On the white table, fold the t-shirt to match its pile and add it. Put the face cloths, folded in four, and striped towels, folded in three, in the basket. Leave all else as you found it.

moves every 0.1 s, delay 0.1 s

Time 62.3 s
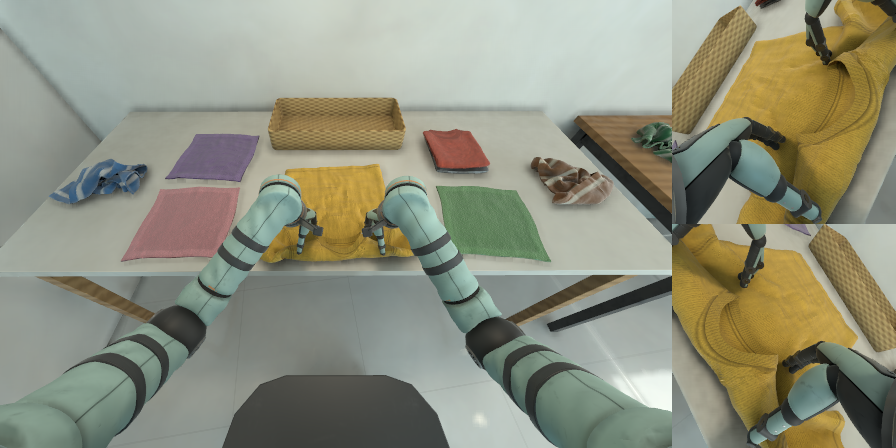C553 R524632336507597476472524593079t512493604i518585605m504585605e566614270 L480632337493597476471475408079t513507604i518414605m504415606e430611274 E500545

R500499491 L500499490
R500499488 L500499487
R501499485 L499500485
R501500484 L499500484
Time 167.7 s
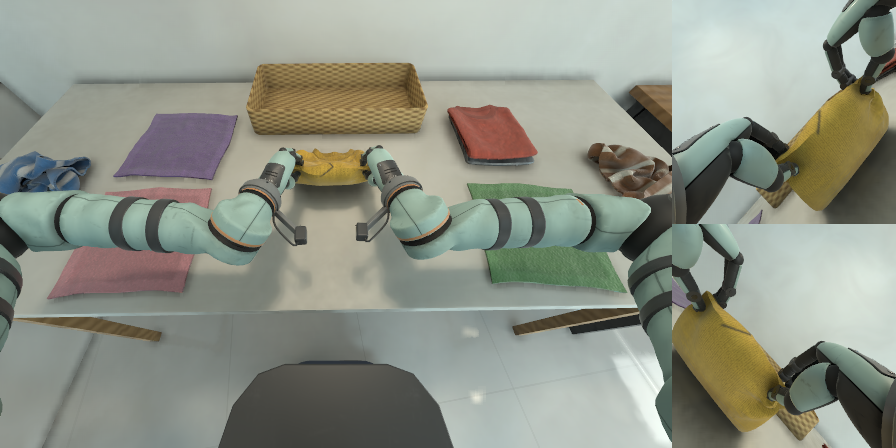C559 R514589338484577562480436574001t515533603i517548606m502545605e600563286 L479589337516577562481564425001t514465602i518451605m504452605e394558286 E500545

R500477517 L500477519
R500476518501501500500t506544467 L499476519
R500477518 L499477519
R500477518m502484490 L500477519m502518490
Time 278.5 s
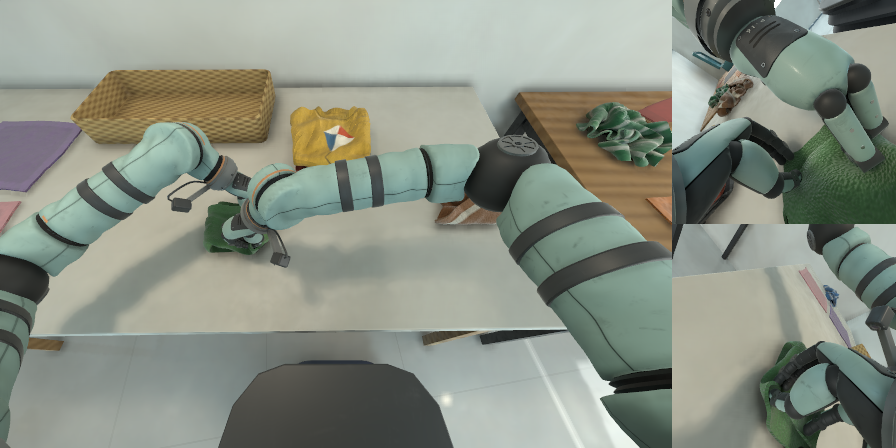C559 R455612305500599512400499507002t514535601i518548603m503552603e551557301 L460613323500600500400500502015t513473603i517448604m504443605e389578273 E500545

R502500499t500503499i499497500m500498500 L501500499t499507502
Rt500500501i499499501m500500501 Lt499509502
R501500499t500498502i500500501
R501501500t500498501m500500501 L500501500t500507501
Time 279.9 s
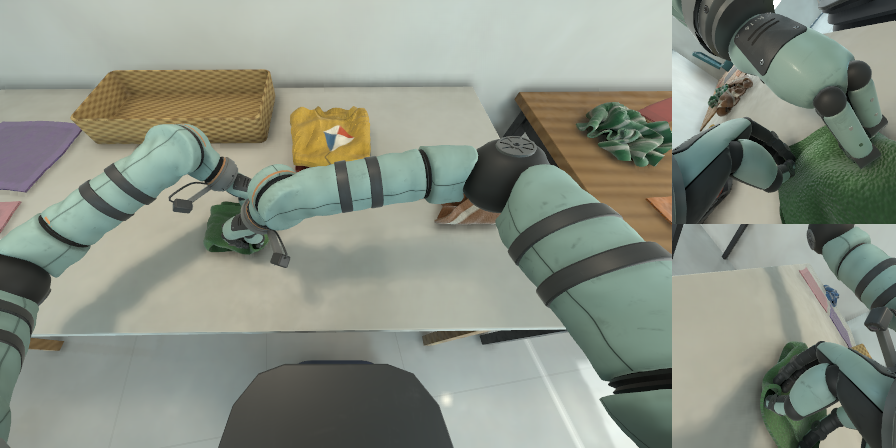C559 R455613306500599512400499507014t513525605i517552605m503552604e551558301 L460614323501600500400501503004t513466602i517450604m504448604e388578273 E500545

Rt500503500i500501501m500500502 Lt499507503i500500501m500501501
R500501500t500505499i500499500m500501501 L499501499t500496499i500505498m500502499
R499502500t501513496i500493498m500497499 Lt502485495i500511496m500505498
Rt502521492i500488496m501494498 L499501500t502483494i500512496m500506498
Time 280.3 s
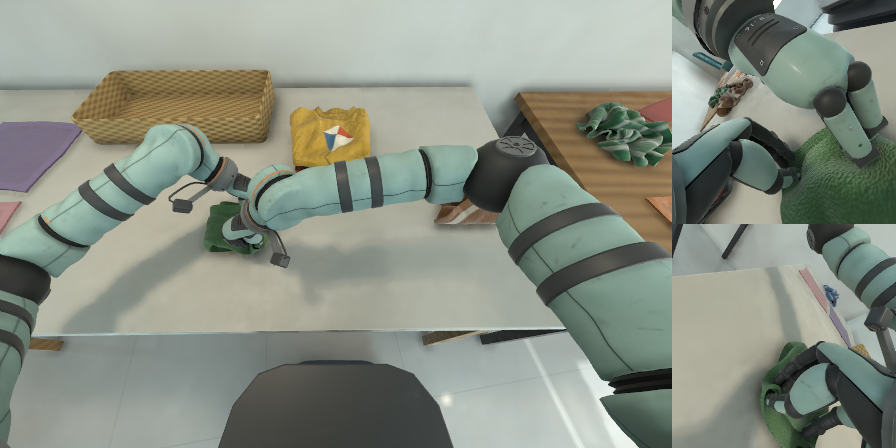C559 R455613306500599512400499507009t513529604i517551605m503551604e550558301 L460614323500600500400500503006t513468603i517451604m504449605e388578273 E500545

Rt502521491i500487495m501494498 Lt502486494m500505498
R502500499t502519491i499488495m500495498 Lt502486493i499510496m500505498
R502500499t502519491i499487495 Lt502487493i499511495m500504498
Rm500495498 L500500499t503487494i499511495m500504499
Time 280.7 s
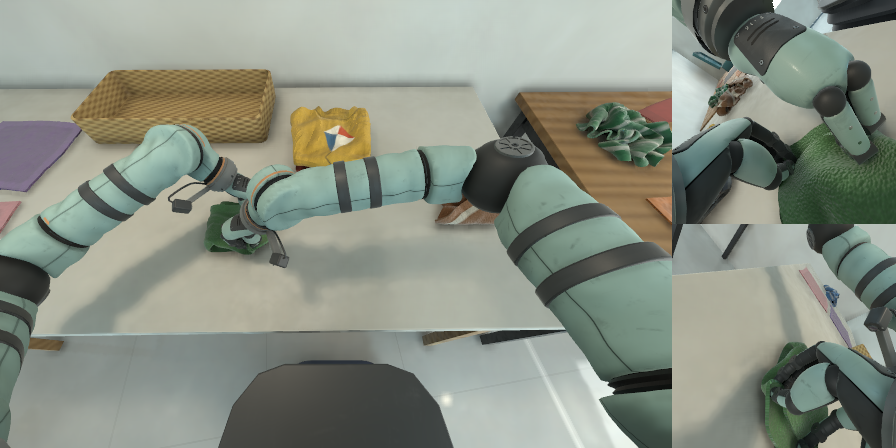C559 R455613305500599512400499506000t513536602i518548604m504547603e550558301 L460614323501600500400501503000t512459600i518455603m504455602e388578273 E500545

R501501500t503519490i499486494 Li498511495
Rt503520490m501494498 Lt503487494i498511495m500504499
Lt503489495i498511496
R501500500i499486494 Lt503491496i499510496m500503499
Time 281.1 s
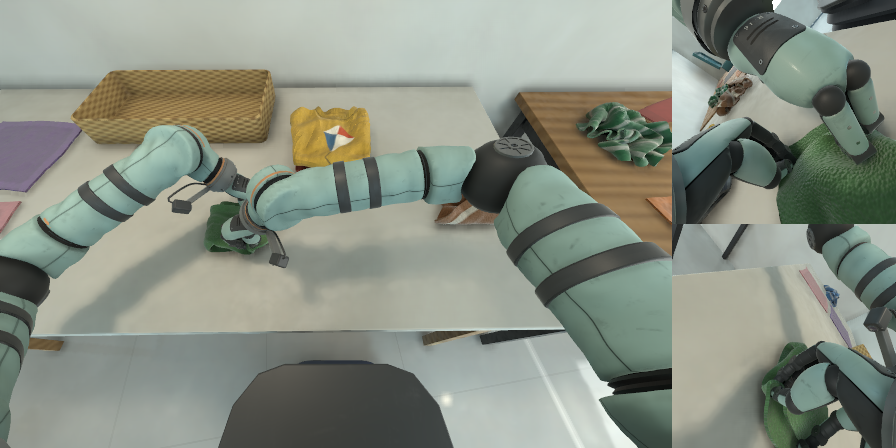C559 R455613306500599512400499506000t513536602i518548604m504547603e550558301 L459614323501600500400501503000t511458600i517455603m503455603e388578273 E500545

Rm500494498 L500500499t503494498i499508497m500502500
R501501499 Lt503497499i500506498m501501500
Lt503495499m501502500
Lt504487494i499512495m501505498
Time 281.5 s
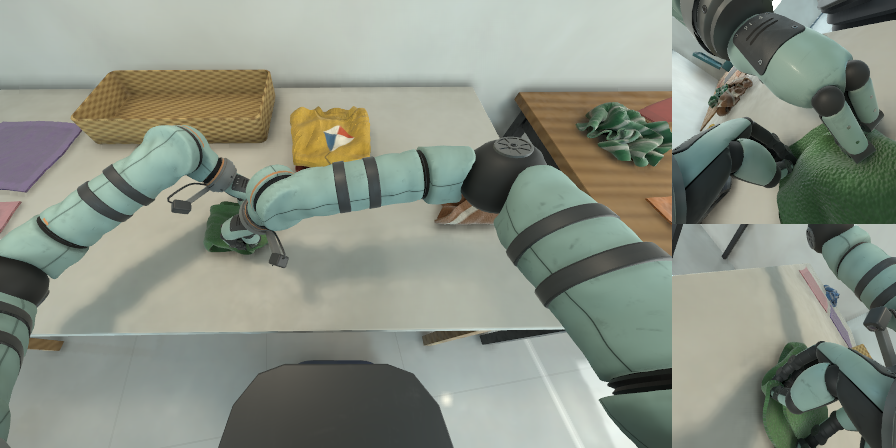C559 R454613306500599512400499506000t513536602i520546604m504547603e550558301 L459614323501600500400501503000t511459601i517456604m504456604e388578272 E500545

R501501500 L500501499t504484492i499514494
Li499514493m500506497
L500500500t505484491i499514493
Lt505484491
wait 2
R500498499 L500497499
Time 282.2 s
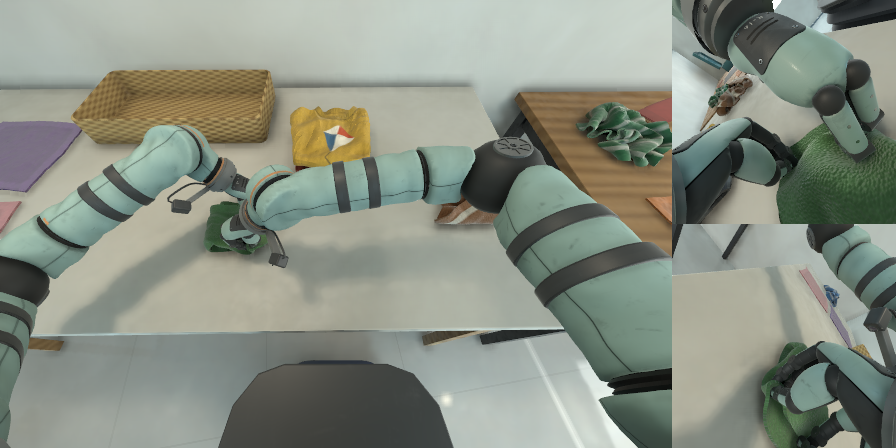C559 R454613306500599512400499506000t513536602i520546604m504547603e550558301 L459614324501600500400501503000t511457601i518459604m503456604e388578273 E500545

R499494499 L499494499
R499493500m500494498 L498492499
R500495499
L501496499
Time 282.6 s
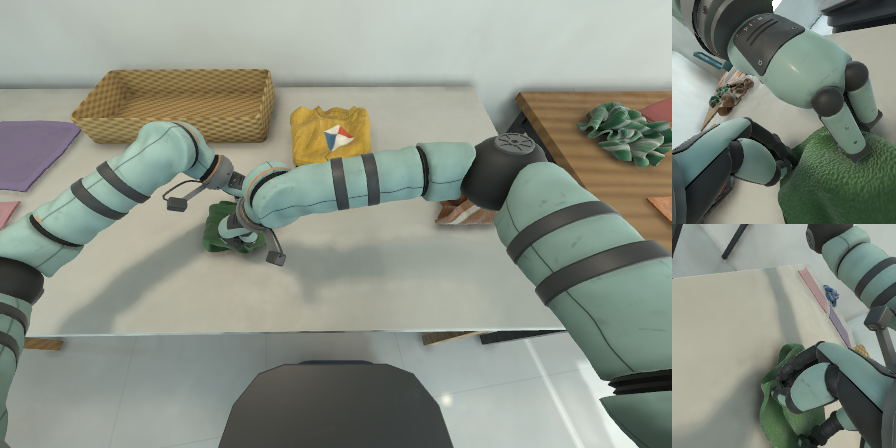C559 R454611305500599512400499506000t513537602i520546604m503546604e550557301 L458612323501600500400501502000t511457601i518459603m503456604e388577272 E500545

R501498499t503520490i497486494
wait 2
Rt503521490
Rm501494497
L501498499t504487494i498510495m500505498
R501497499t502521489i496486493m500493497 L502496499t504487493
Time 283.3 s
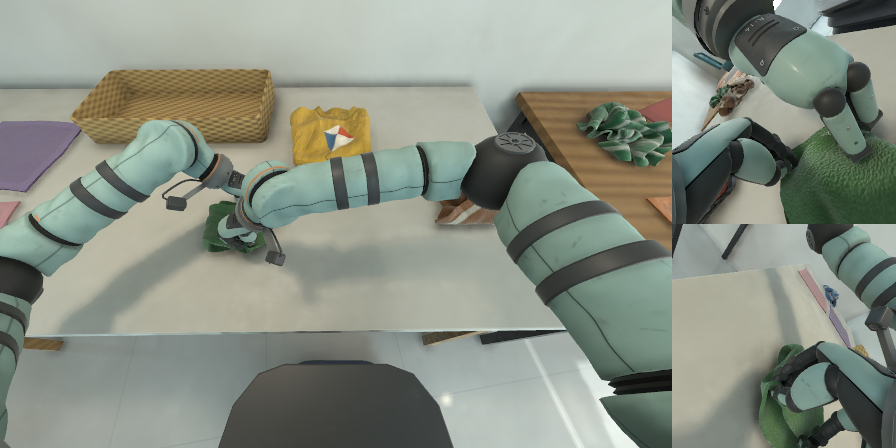C559 R454611305500599512400499507000t514537603i520546605m504546604e550556301 L458612323501600500400501503000t511457601i518459603m503456604e388577272 E500545

R501495499m500493497 L503493500t505486493i499511495
R500493499i498485493 L504490501t505491496i501508496m501504498
R500490499i502484493 L505488501t504503501i502500500m500499500
R499488498 L507485502t503511503i502494502m500496501
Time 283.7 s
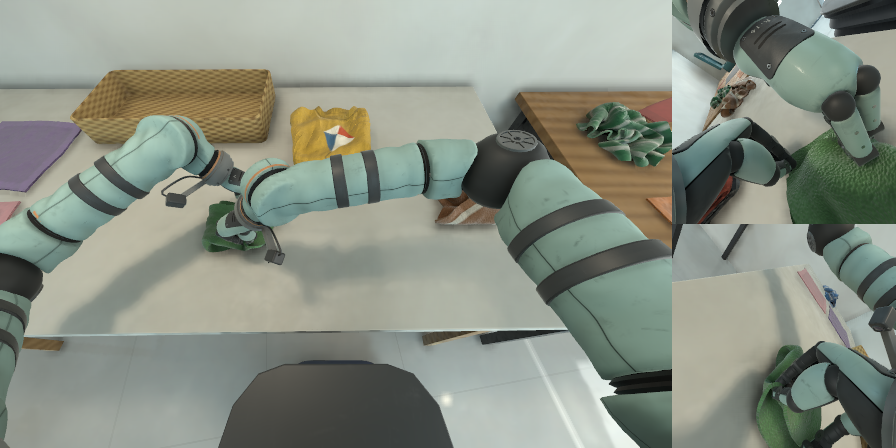C559 R454609305500599512400500506000t511537603i514547604m503545604e549555301 L460609324501600500400501503000t510458601i517458604m503456604e388575274 E500545

R498487498 L508483503t503512503i501494501m500496501
R498486499 L508484504t502512503i500493501m501495501
R497485499 L508484504t501506501i500496500m501497500
R496485499 L508484505t500508500i500493500m501493500
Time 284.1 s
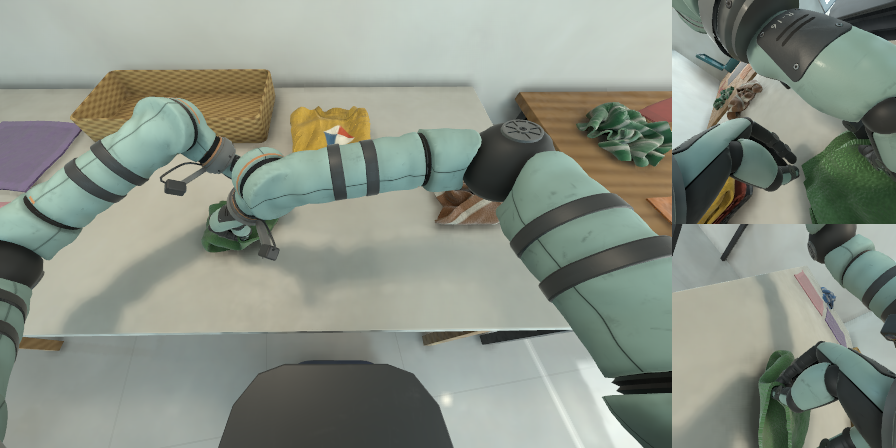C559 R453604305500599512400500507000t511537603i515547605m503545604e548551301 L463602326500600500400500503007t513470604i518451605m503451605e390571278 E500545

R495484499 L507484506t500503500i500498500m500498500
R494483499 L507485507t500507500i500494500m500494500
R494484498 L508485507t500503500i500497500m500498500
R494485498 L507486507500500501500t500508500i500492500m500492500
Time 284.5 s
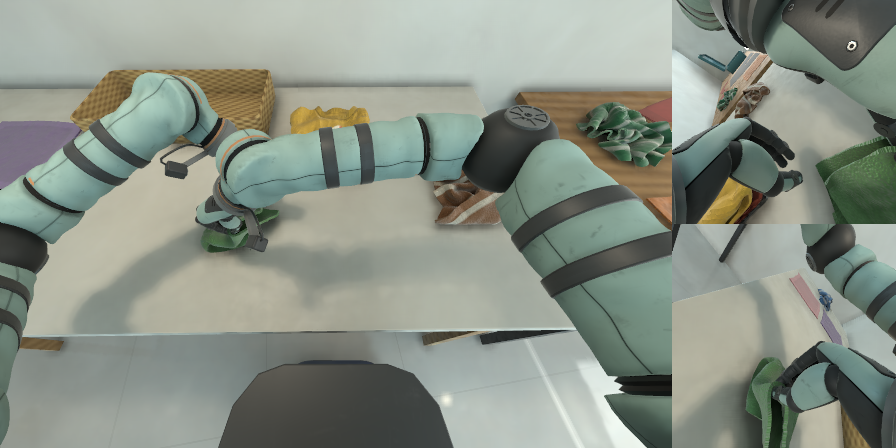C559 R450598305500599512400500507000t511537603i515547605m503545604e546548301 L465597328501600500400501503016t512475604i518446605m504446605e392569281 E500545

R494486499 L506488506t500502500i500498500m500498500
R495488499500500501500 L505491505500500500500t500507500i500494500m500493500
R497492499 L504493503t500507500i500494500m500493500
R499495499 L502496501i500494500m500494500
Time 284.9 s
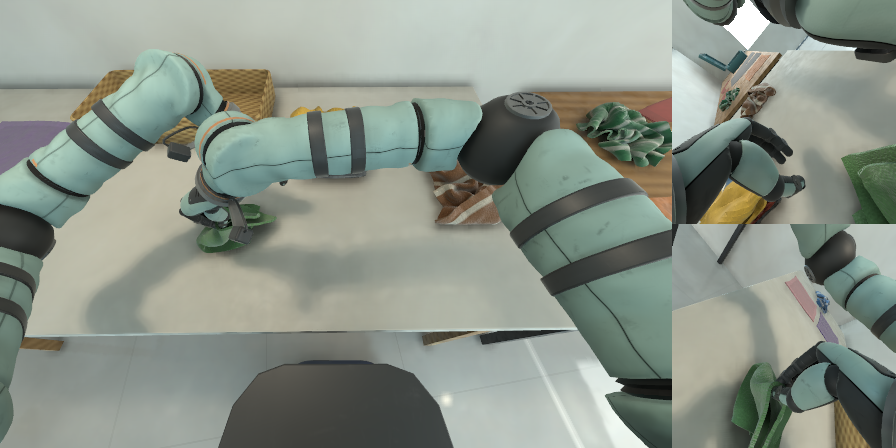C559 R447592305500599512400499506000t511537603i515547605m503545604e543544301 L468592332500600500400500503030t512482604i518439605m504439605e396565285 E500545

hold
hold
hold
hold
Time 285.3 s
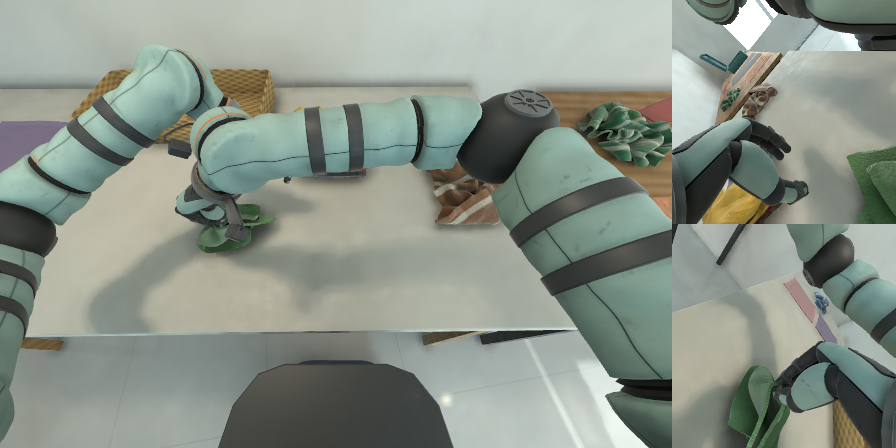C559 R447592305500599512400499506000t511537603i515547605m503545604e543544301 L468592332500600500400500503039t512486604i518435605m504435605e396565285 E500545

hold
R502499499 L501498499
L502498499
R502499499
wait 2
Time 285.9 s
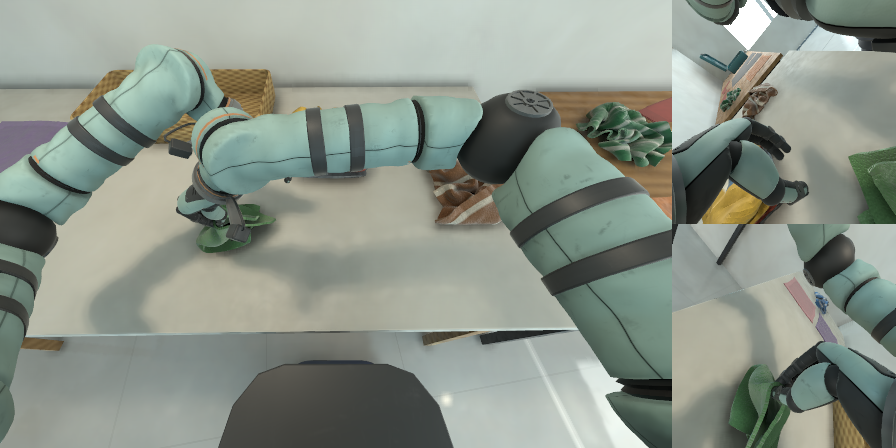C559 R447592305500599512400499506000t511537603i515547605m503545604e544544301 L468592332500600500400500503039t512486604i518435605m504435605e396565285 E500545

hold
R502499499 L496497499
R503501499 L490495498t500499500i500501500m500501500
R503502498 L485493498
R504503498 L480492499i500502500m500502500
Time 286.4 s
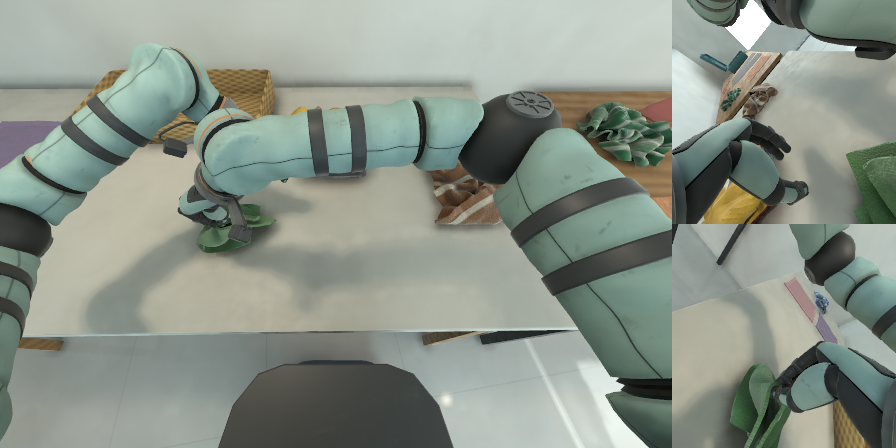C559 R447592305500599512400499506000t511537603i515547605m503545604e544544301 L466591332500600500400500503039t512486604i518435605m504435605e394565284 E500545

R505505499 L474491499t501495500i500503500
R505505499 L471491498t500499500i500501500
R505505499500501500500 L470491498500498500500t501493499i500504499m500503499
R506506499 L470492498500496500500t500501500i500501500m500501500
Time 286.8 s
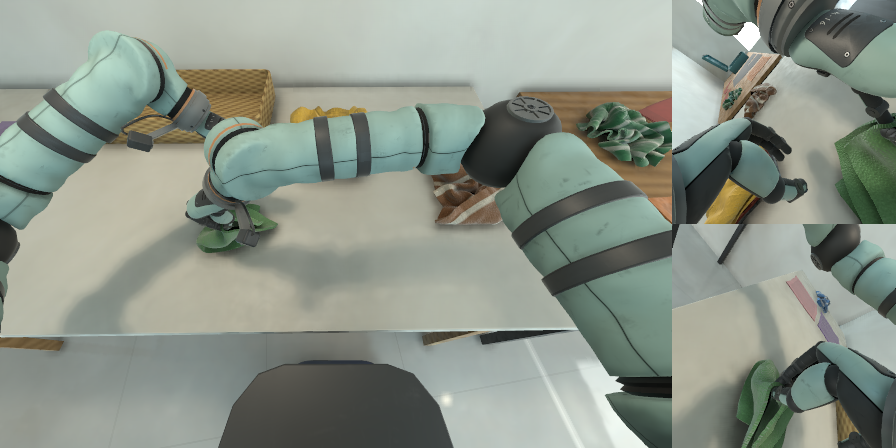C559 R449595305500599512400499506000t511537603i515547605m503545604e546546301 L455588332500600500400500503034t513483604i518437605m504436605e388562280 E500545

R506506499 L470492498500494501500t500501500
R506505499 L470492498500493501500t500501500
R506505499 L470493497500492500500t500501500m500501500
R506506500 L469494496500491500500m499500500
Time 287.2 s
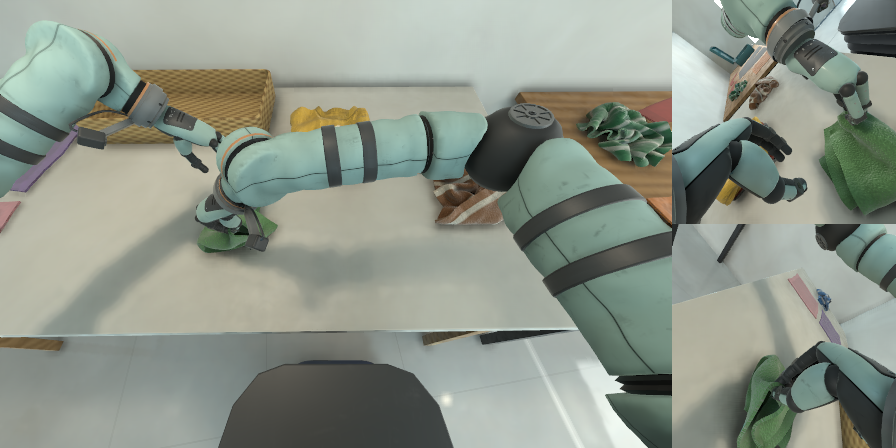C559 R451598305500599512400499507000t511537603i515547605m503545604e548549302 L439584332500600500400500493032t513483604i518438605m504438605e379557270 E500545

R507506500 L469493496500491501500t500496500i500503500m500502500
R506506500 L470493496500492501500t500499500i500501500m500501500
R505505500 L473495496500493500500t500494499i500504499m500503499
R505504499 L477496496500494500500t500501500i500499500m500501500
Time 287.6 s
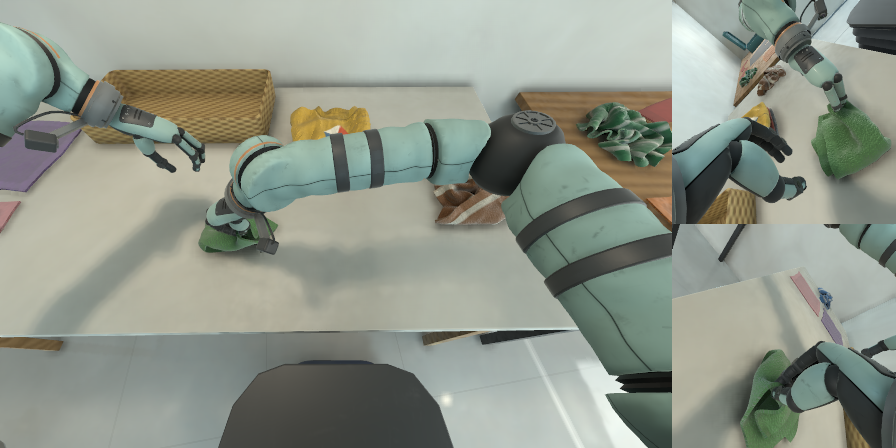C559 R454602306500599512400499507000t511537603i515547605m503545604e550551302 L425582330500600500402500480029t513481604i518440605m503439605e373554262 E500545

R504503499 L483496497500495500500m500500501
R503501500 L488497497500497501500t500503501m500499501
hold
R502499499 L499498499500499500500
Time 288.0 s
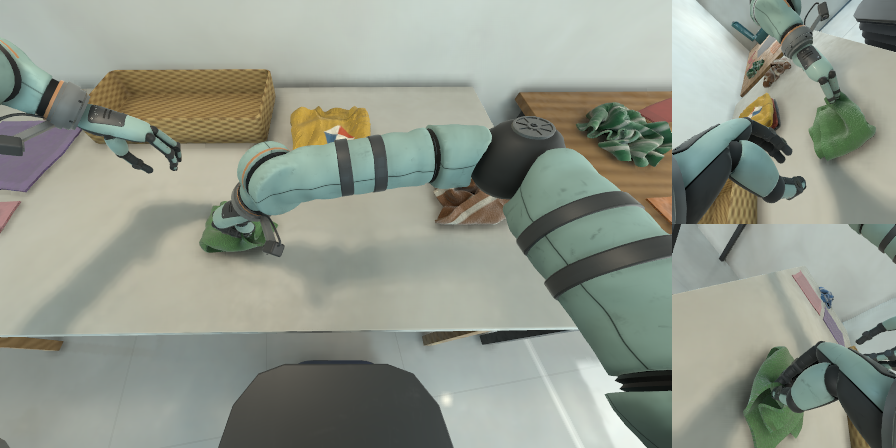C559 R455603306500599512400499507000t511537603i515547605m503545604e551552302 L418582329500600501404500474030t513482604i518439605m503439606e371552258 E500545

hold
R501498499
hold
hold
hold
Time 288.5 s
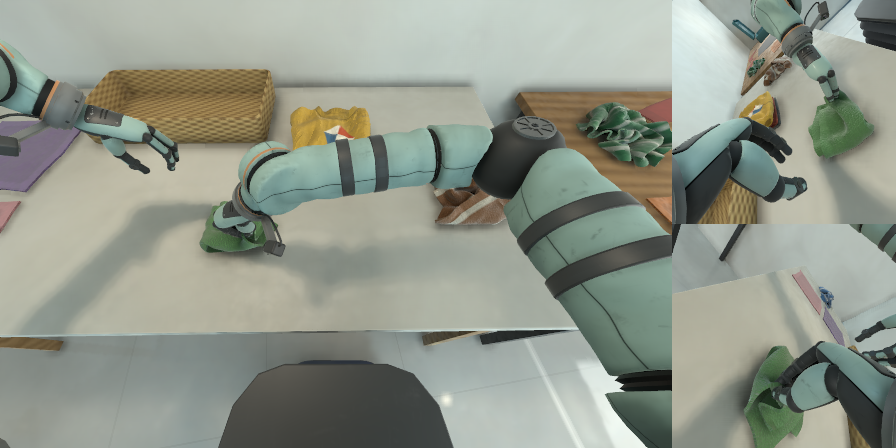C559 R455603306500599512400499507000t511537603i515547605m503545604e552552302 L418582330500600500404500473031t513482605i518439605m503439606e371552258 E500545

R501498499t504519491i502485494m501495498
R501497499t503508496i502492497m501499499
R501496499t501494501i502502500m500505501
R501496499t500492501m500504501
R501496499t500486501i501508500m500509501
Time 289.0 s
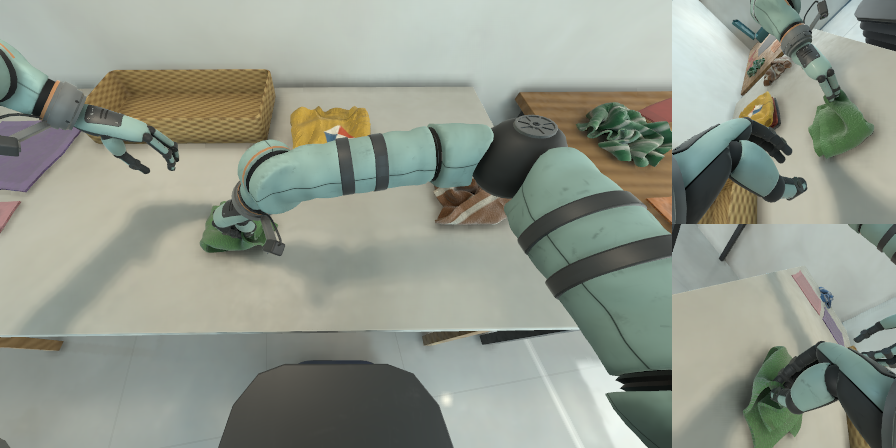C559 R455603306500599512400499507002t512534603i517548605m504548605e551551302 L418582330500600500404500473031t513482605i518439605m503439606e371552258 E500545

R501496499t501492501i501505501m500504501
R501496499t500492500i500507500m500507500
R501496499t500497500i500503500m500502500
R501496498t500493500i500507500m500507500
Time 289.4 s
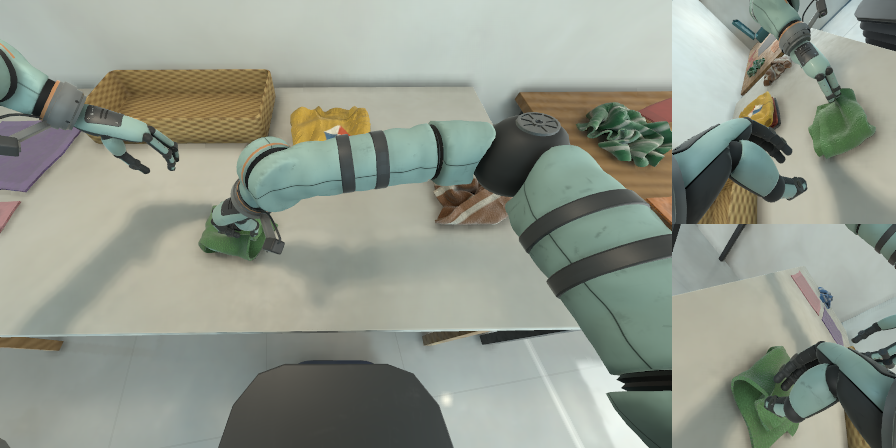C559 R455602306500599512400499507020t513523604i518555605m503556605e552551302 L418582330500600500404500473031t513482605i518439605m503439606e371552258 E500545

R501496498t500494500i500506500m500506500
Ri500505500
hold
Rm500501500
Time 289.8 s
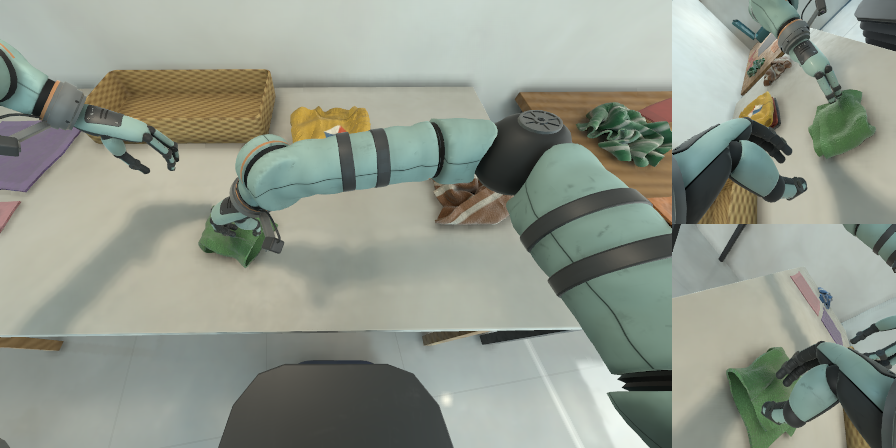C559 R455601306500599512400499507033t512517604i518562605m503562605e552550302 L418582330500600500404500473031t513482605i518439605m503439606e371552258 E500545

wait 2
R502499501500502500500
R503499504499504500500t500501500i500498500m500498500
R505499506498507500500t501506500i500497500
R507499508497509501500t500501500i500499500m500498500
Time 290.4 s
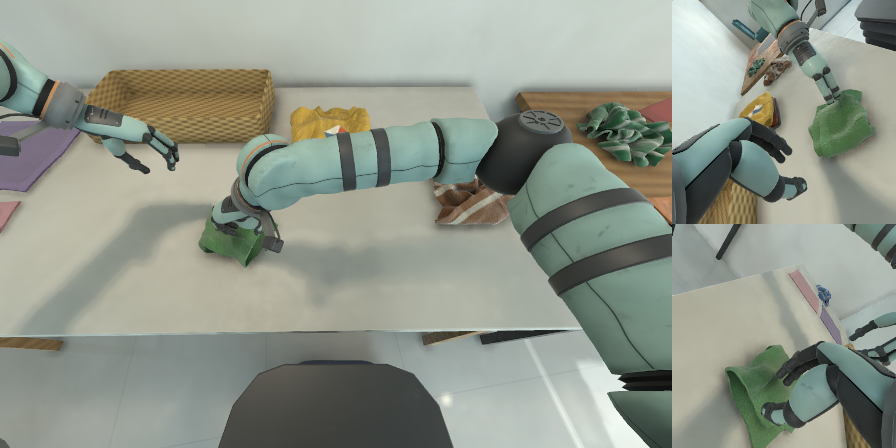C559 R456601307500599511401499510032t512517604i518562605m503562605e552550302 L418582330500600500404500473031t513482605i518439605m503439606e371552258 E500545

R508499510497511501500t500503500i500498500
R509500512497513501500t501510498i500493499m500496499
R509501511497513501500t500500501i500499500m500499500
R508502510496513501500t500505499i500496499m500497499
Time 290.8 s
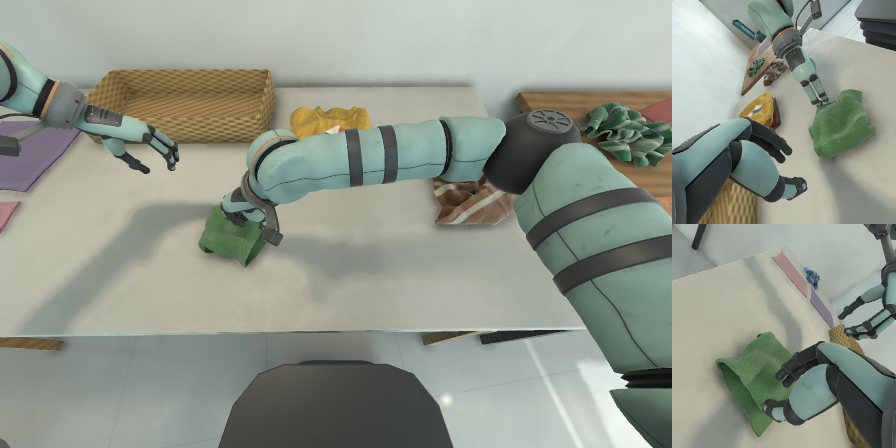C559 R459602312501600506404499527024t513522604i518558605m503559605e554550302 L418582330500600500404500473031t513482605i518439605m503439606e371552258 E500545

R508503511496513500500t499498501i500500501m500499501
R508505510497512500500t500502500i500499500m500499500
R507513507t501510498i500494499m500497500
R505521504500502500500t500501500i500499500m500499500
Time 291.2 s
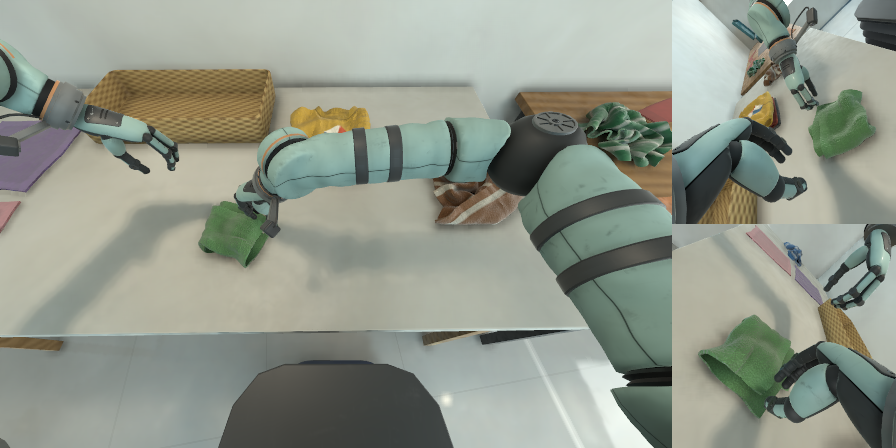C559 R462605317501600500411500546019t513525604i518556605m503557605e557552302 L418582330500600500404500473031t513482605i518439605m503439606e371552258 E500545

R503520501t501509498i500494499m500496499
R501513500t499495501i500502501m500499500
R501505499
hold
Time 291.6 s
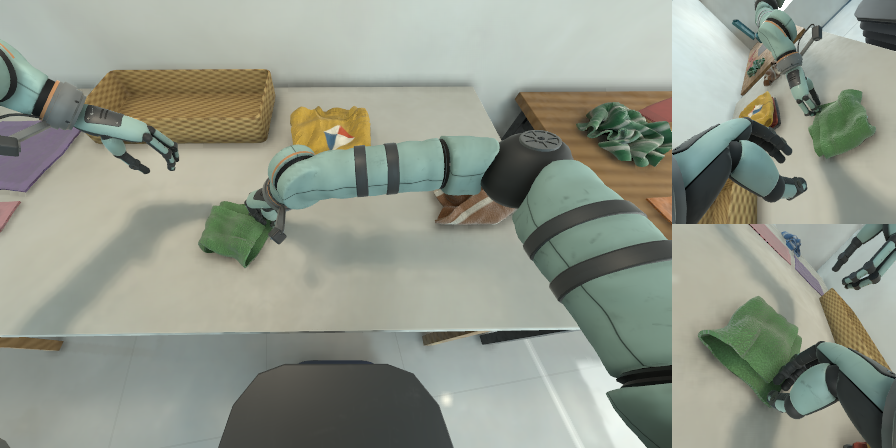C559 R463612318501600500412501547010t513530603i518551604m504554605e557556301 L418582330500600500404500473031t513482605i518439605m503439606e371552258 E500545

hold
Ri500501500
R500499499i500501500
R500500499
R501501499i500501500
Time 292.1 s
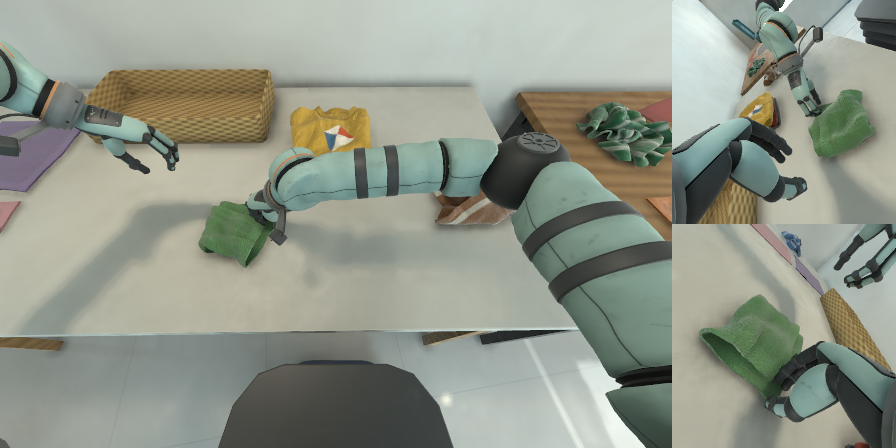C559 R463613318501600500411501547017t512524604i518554605m504554605e556557301 L418582330500600500404500473031t513482605i518439605m503439606e371552258 E500545

R501502499
R501502499
R501502499
R501502499t500501500i500500501m500499500
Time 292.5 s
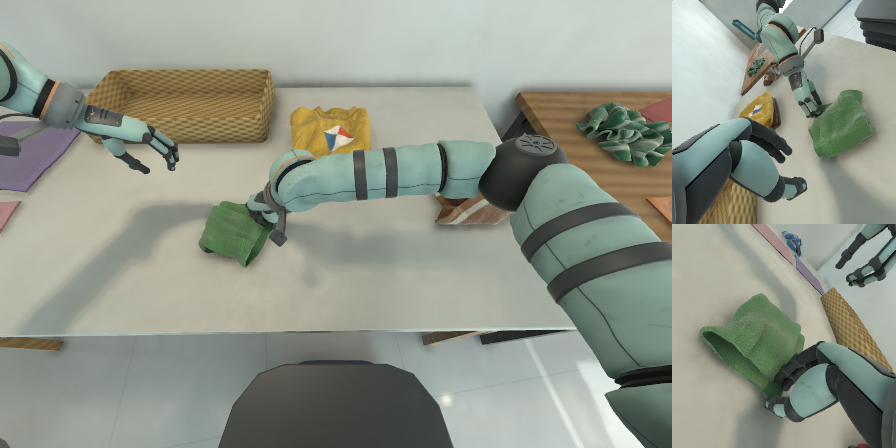C559 R463614318500600500411500546017t512524604i518554605m504554605e556558301 L418582330500600500404500473031t513482605i518439605m503439606e371552258 E500545

Rt501506499i500497500
Rt502515495i500491497m500496498
R501502499t502522492i499486495m500493498
Rm500493498
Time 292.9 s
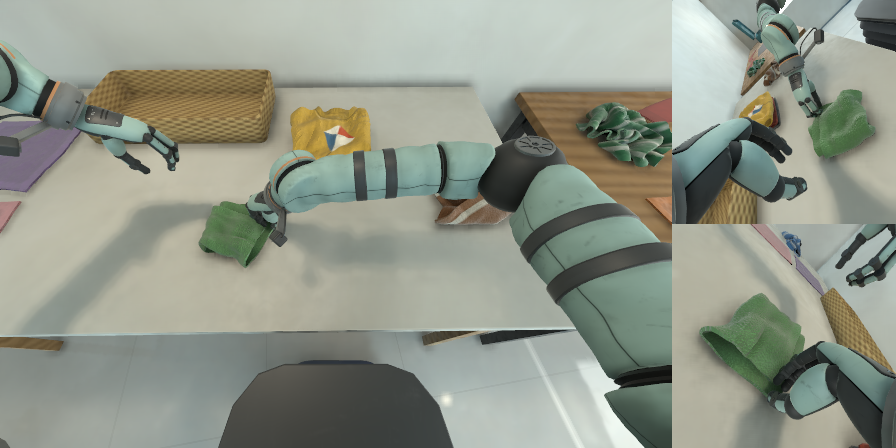C559 R463614318500600500411500546000t514537600i517547603m504550603e556558301 L418582330500600500404500473031t513482605i518439605m503439606e371552258 E500545

Rt501511495i500492497
R501500500t501506498i500494498
R501501500t500487505i501505503m500504503
Rt500492504i500504502m500503502
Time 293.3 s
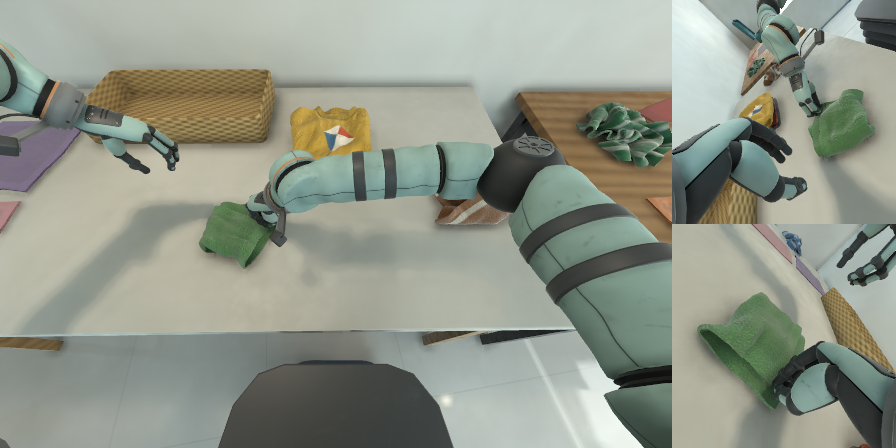C559 R462614318500600500411500546000t513538601i518546603m503547603e556558301 L418582330500600500404500473031t513482605i518439605m503439606e371552258 E500545

R500501500t501502500i500499500m500500501
Rt500496502i500503502m500501502
Rt500501500i500502501m500501501
Rt501510496i500497499m500498499
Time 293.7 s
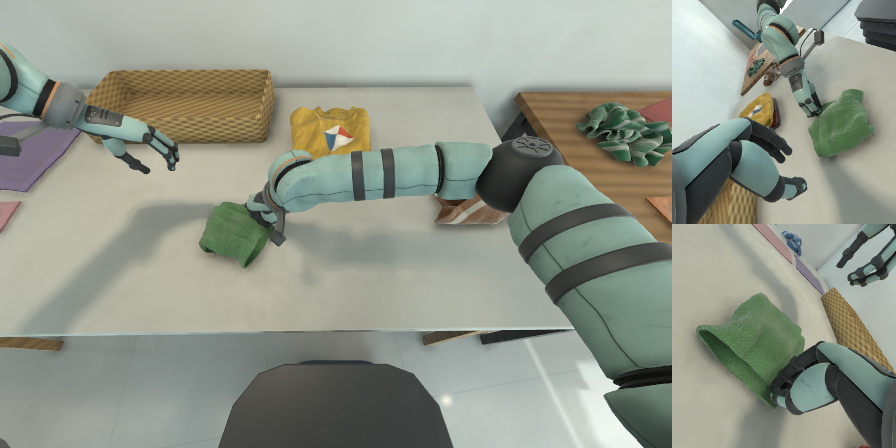C559 R462614318500600500411500546000t513534603i517545604m504547604e556558301 L418582330500600500404500473031t513482605i518439605m503439606e371552259 E500545

R501502500t502516493i500493497m500496498
Rt502515493m500496498
R501501499t503518491i499489495m500495498
Rt504519489i498488494m500494497
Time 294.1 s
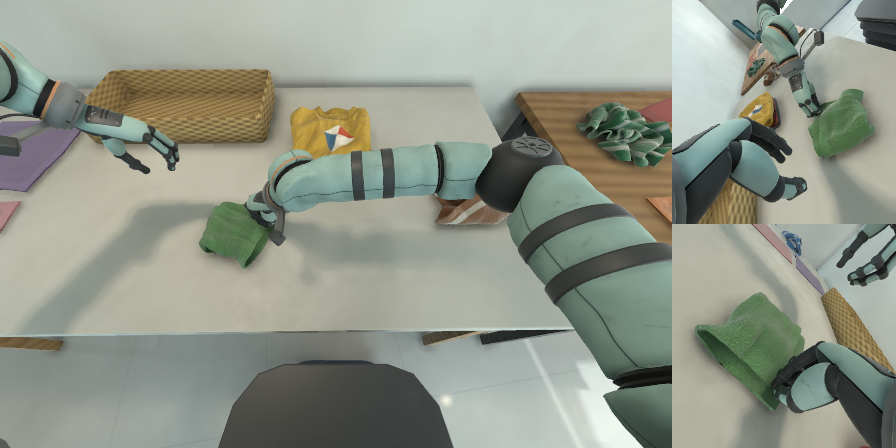C559 R462614319500600500411500546000t512541601i518544603m503545603e556558301 L418582330500600500404500473031t513482605i518439605m503439606e371552258 E500545

R500501499t505520488i498486493
Rt506520488m501494497
Ri501486493
R501501499m501493497
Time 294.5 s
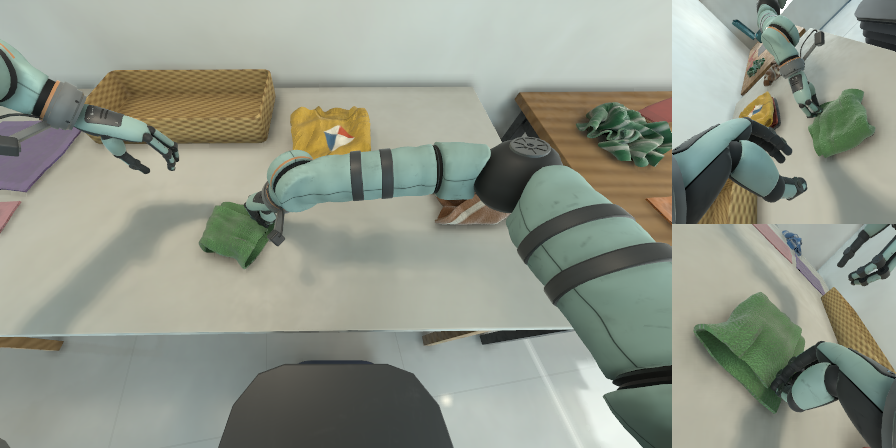C559 R462614319501600500411500546000t511543600i518541602m503544603e555558301 L418582330500600500404500473031t513482605i518439605m503439606e371552258 E500545

hold
Ri499488494
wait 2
R501496499t506519488
R502491499
R502485500t506520488i500488493
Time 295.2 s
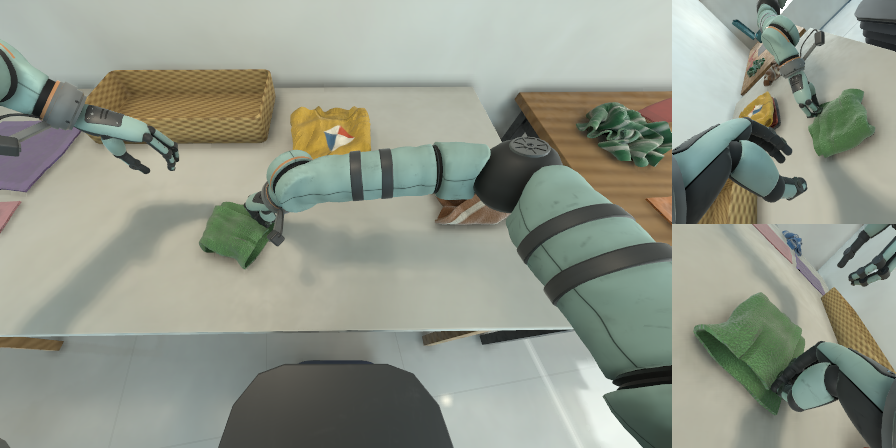C559 R462613318501600500411501546000t510543600i517541602m503545603e555557301 L418582330500600500404500473031t513482605i518439605m503439606e371552258 E500545

R501479500500501501500
R501479499t502495505i501503503m501498502
hold
R501496499t503498503i501501502m501496501
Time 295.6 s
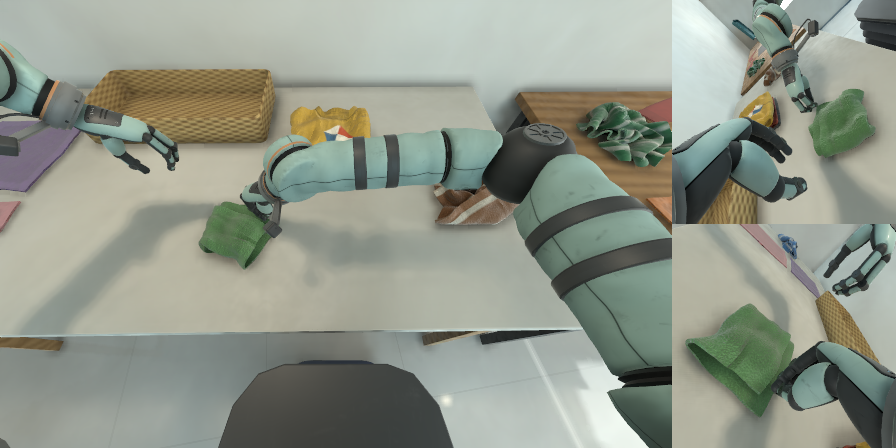C559 R462606319500600500412500547000t510541603i517543605m503545605e556553302 L418582330500600500404500473031t513482605i518439605m503439606e371552258 E500545

Ri500496500m500494500
Rt502497500i500498500m500497499
Ri500497499
Rt501497500i500498500
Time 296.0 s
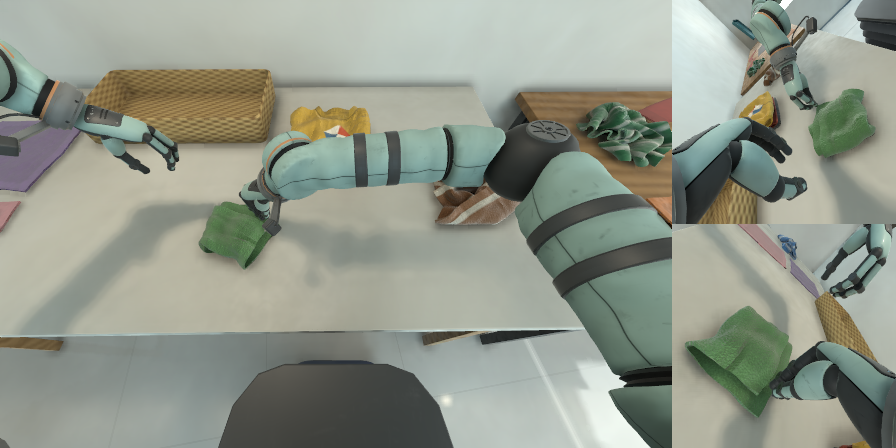C559 R462606319500600500412500547000t511539604i518544606m503543607e556553302 L418582330500600500404500473031t513482605i518439605m503439606e371552258 E500545

Rt501499500i500498500
Rt501500499i500498499
Rm500499499
Rt501501499
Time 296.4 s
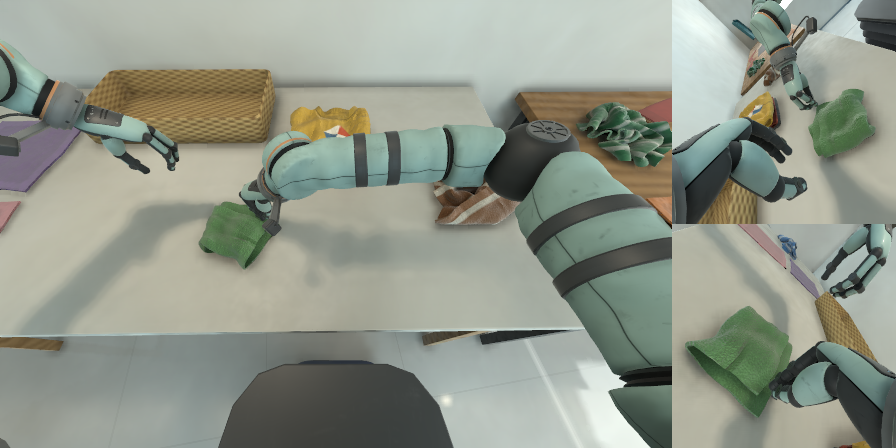C559 R462606319500600500412500547000t511538604i519542606m503543606e556553302 L418582330500600500404500473031t513482605i518439605m503439606e371552258 E500545

Rt501502499i499498499m500498499
Rt501501500i500498500
R501497498501499501500t501498500i500501500m500500499
R501496498501499503500t501494501i501504501m500504500
R501495498502499505500t501489501i501509500m499508500
